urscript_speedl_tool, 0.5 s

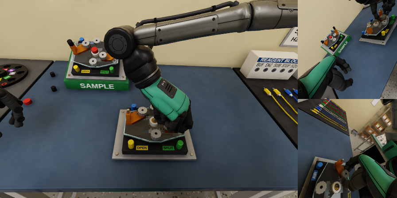R 68 298 230, 3 100 -1, 92 -3 -40, 30, tips 14 25 124, 24 69 125, 6 69 125, -10 40 64, -22 39 57. L -287 270 183, 0 100 0, -41 0 -91, 21, tips 15 -28 125, 24 -65 126, 6 -64 126, -10 -40 66, -22 -39 60. Base. Head -16 32. Camera 379, 4 69 73, 100 -6 0

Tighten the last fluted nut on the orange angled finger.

speedl(in_tool([0.000, -0.001, 0.001, 0.00, 0.00, 0.04]), a=5) # right
rq_move(202) # right
set_thumb([0.002, 0.010, 0.000]) # right
set_index([0.000, -0.009, 0.000]) # right
set_middle([0.000, -0.008, 0.000]) # right
set_ring([0.002, -0.001, 0.002]) # right
set_little([0.002, 0.000, 0.004]) # right
speedl(in_tool([0.000, 0.000, 0.000, 0.00, 0.00, 0.00]), a=5) # left
rq_move(198) # left
set_thumb([0.000, 0.000, 0.000]) # left
set_index([0.000, 0.000, 0.000]) # left
set_middle([0.000, 0.000, 0.000]) # left
set_ring([0.000, 0.000, 0.000]) # left
set_little([0.000, 0.000, 0.000]) # left
set_base([0.000, 0.000, 0.000])
set_head([0.00, 0.00])
